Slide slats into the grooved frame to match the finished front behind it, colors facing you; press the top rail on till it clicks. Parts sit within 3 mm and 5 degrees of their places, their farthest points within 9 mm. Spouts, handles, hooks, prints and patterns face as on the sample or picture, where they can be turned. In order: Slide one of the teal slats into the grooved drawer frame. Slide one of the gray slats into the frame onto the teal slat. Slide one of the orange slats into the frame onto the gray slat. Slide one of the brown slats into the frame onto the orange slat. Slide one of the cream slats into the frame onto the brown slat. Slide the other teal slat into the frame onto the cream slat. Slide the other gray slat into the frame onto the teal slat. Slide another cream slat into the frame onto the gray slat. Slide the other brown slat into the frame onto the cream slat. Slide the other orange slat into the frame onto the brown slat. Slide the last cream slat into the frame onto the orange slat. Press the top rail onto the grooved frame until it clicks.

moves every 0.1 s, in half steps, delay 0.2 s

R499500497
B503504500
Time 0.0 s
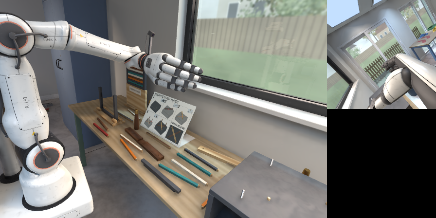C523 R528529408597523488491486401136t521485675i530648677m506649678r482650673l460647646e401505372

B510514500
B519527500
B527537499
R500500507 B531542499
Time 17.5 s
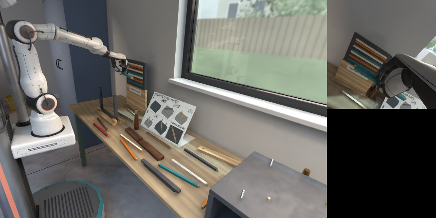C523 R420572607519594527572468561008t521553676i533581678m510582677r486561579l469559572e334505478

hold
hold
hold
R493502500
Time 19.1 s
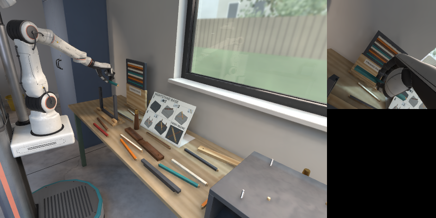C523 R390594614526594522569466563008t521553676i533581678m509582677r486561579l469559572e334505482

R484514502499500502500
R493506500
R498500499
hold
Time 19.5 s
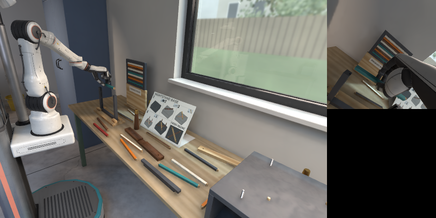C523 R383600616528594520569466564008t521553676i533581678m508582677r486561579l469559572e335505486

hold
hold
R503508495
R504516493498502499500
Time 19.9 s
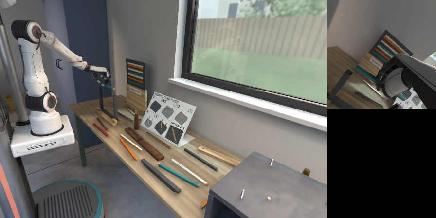C523 R382601616527594520569466564008t521553676i533581678m508582677r486561579l469559572e335505486

R504522491498504499500
R504520491498504499500
R504520493
R501518498498500499500
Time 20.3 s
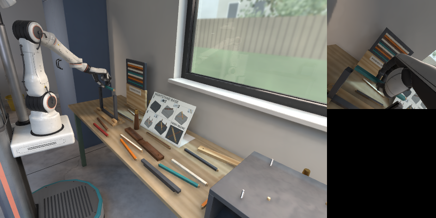C523 R383604615528594519570467563008t521553676i533581678m508582677r486561579l469559572e335505488

R499516497498500499500
R499514497498500499500
R498510496
R495506497500496500500
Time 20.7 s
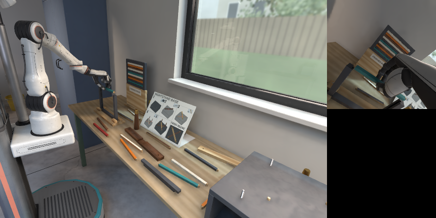C523 R383608614529594517570467563008t521553676i533581678m508582677r486561579l469559572e335505490

R496502499
R496502502502500501500
R498504503502502504500
R499504502504500505500
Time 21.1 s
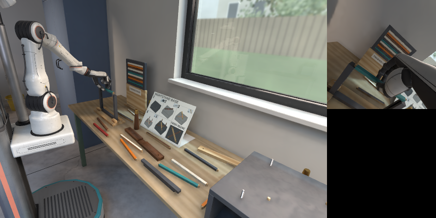C523 R383610615529594518569467564008t521553676i533581678m508581677r486561579l469559572e335505491

R498502499505500503500
R498504496505500503500
R496504495503500502500
R493500493501502503500
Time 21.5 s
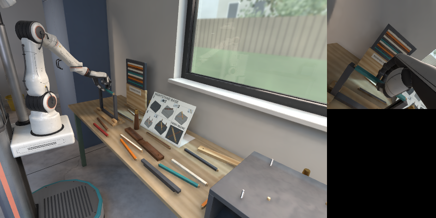C523 R383611615527594520571467563008t520553676i533581678m508581677r486561579l469559572e335505491

R494500494497502505500
R498500496493500507500t501522492m500487494
R504500501487500515500
R509500504481500521500
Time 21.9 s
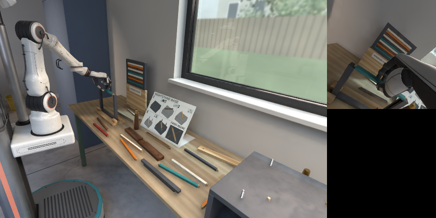C523 R382611614524595519572469562008t520554675i534583678m508583678r486561579l469559572e335505491

R511500505481498521500
R508498506484498520500
R505498503491500513500t501521492
R503500499
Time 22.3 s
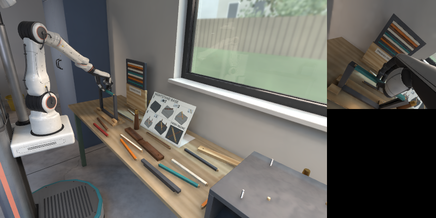C523 R383612615510599507575488565008t520553676i534582678m509582678r486561579l469559572e336505494

hold
hold
hold
hold
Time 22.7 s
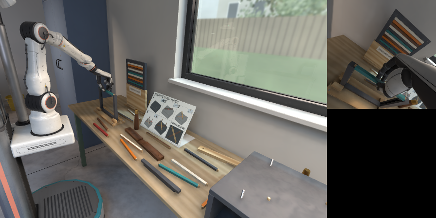C523 R383613615506600504576493565008t520553676i534582678m509582678r486561579l469559572e337506496

R499504497
R499510497498498499500
R501522498
R501530498498500499500
R499540497
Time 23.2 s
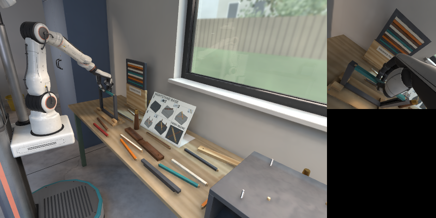C523 R383614615507600504575493566008t520553676i534582678m509582678r486561579l469559572e337506497

R499550497
R499552497
R501550498
R499542497
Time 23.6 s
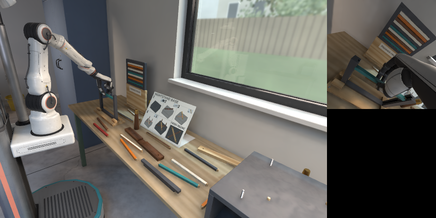C523 R383623615507600502575493566008t520553676i534582678m509582678r486561579l469559572e338507502

R499536497
R499522497
R501514498
hold
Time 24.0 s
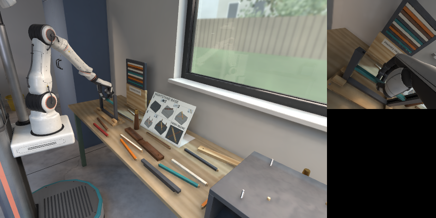C523 R383633615507600503575493566008t520553676i534582678m509582678r486561579l469559572e340508508

hold
R499498497
hold
hold
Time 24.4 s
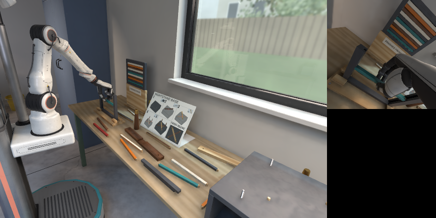C523 R383635615507600503575493566008t520553676i534582678m509582678r486561579l469559572e340508509

R499504497
R501512498
R501526498
R499536497
R499548497
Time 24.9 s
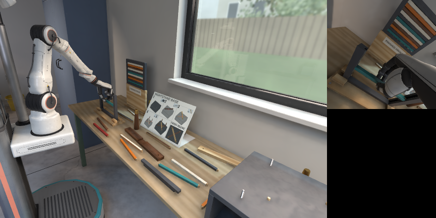C523 R383636615507600503575493566008t520553676i534582678m509582678r486561579l469559572e340509510

R499556497
R499558497
R499556497
R499550497
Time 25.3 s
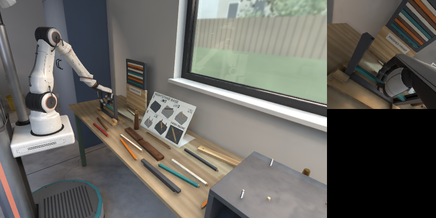C523 R383646615507600503575493566008t520553676i534582678m509582678r486561579l469559572e342511517

R499542497
R499528497
R499514497
R499506497
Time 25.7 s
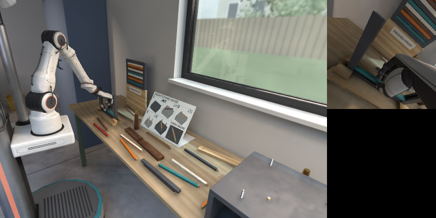C523 R383658615507600503575493566008t520553676i534582678m509582678r486561579l469559572e343515525

Rt502523492
hold
hold
R499500497t501512496i499494498m500493497
R499498497t500500499i500499500m500499500
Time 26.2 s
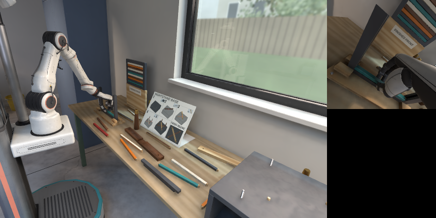C523 R383660615508600503575492566008t520553676i534582678m509582677r486561579l469559572e344516526

Rt500499500i500501500m500501500
R499496497t500499500i500502500m500502500
R499488497t500499500
R501478498
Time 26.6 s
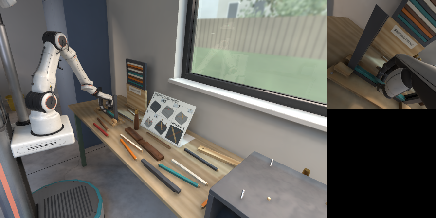C523 R383659615508600503575492566011t520551676i534583678m509583678r486561579l469559572e344516526

R501464498500502500500
R501456498500506500500t500499500m500501500r500499502l500499502
R504458501500512500500t501499501i500501500r500495505l501496504
R509466501500520500500t501498501r500497508l500499506
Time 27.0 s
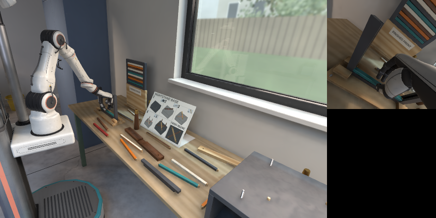C523 R384654615508600503576492565013t520550676i534584678m509584678r486561579l469559572e343514523

R512472503501528503500r500499505l501499504
R513476502501534503500r500500503l500501505
R513480502501536503500r500500503l500501504
R512484503500536500500l500500504
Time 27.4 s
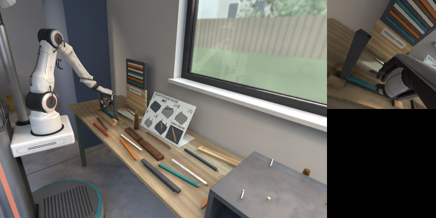C523 R386647616507600503586493550016t521548677i534585678m509585678r486558587l469557578e342513520

R513486502500536500500r500500503
R513488502501538503500r500500503l501499501
R513488502501538503500r500500503l501499501
R515490503502536501500r500500503l501499501
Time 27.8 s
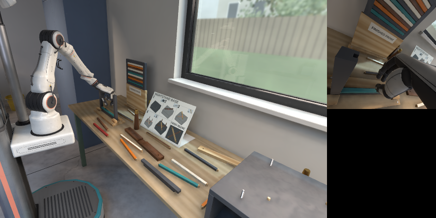C523 R388644616506600501597494524016t521548677i534585678m509585678r486557591l469557583e341514524

R516490501502536501500l501499501
R516492501501538503500
R518492502502536504500
R518492502503536502500
